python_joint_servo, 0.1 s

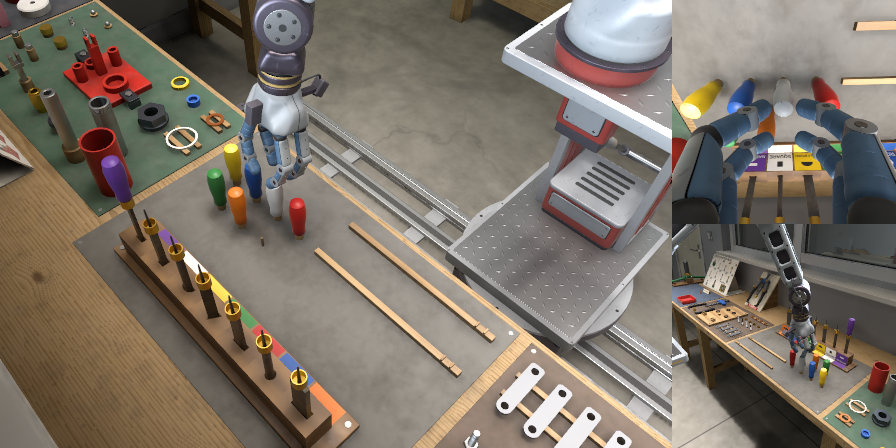R joints 28 43 111 17 17 -134, 709 -246 120, 18 0 -98, 0 100 0, 23, tips 19 -19 147, 18 19 146, -18 19 146, -18 -19 146. Torso joints 532. Camera 1086 286 786, -44 -45 -78, -72 69 0
arm.servo_j([0.495, 0.758, 1.941, 0.298, 0.296, -2.344])
arm.gripper.move(0.023)
arm.move_thumb(0.019, -0.019, 0.147)
arm.move_index(0.018, 0.019, 0.146)
arm.move_middle(-0.018, 0.019, 0.146)
arm.move_ring(-0.018, -0.019, 0.146)
torso.move(0.532)

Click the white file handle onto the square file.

arm.servo_j([0.495, 0.797, 1.934, 0.331, 0.267, -2.378])
arm.gripper.move(0.022)
arm.move_middle(-0.018, 0.020, 0.146)
